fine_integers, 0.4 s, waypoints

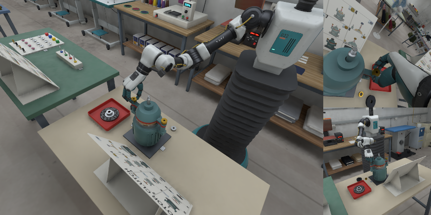R 545 -527 224, 0 0 -100, 90 -44 0, 19, tips 14 30 124, 24 62 125, 6 64 125, -10 43 56, -22 42 51. Base. Camera 1012 -172 770, -64 -28 -71, -48 87 8
54515,-52714,22397,-26635,-16621,-62,1865,1413,2963,12397,2378,6235,12499,553,6422,12522,-992,4275,5568,-2190,4169,5057,0,0,0

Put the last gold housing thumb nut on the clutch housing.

54479,-52704,22469,-30999,-5028,45,431,1569,4799,11817,2218,5462,12288,559,5295,12087,-1005,4300,5559,-2119,4083,5123,-15,-22,-12
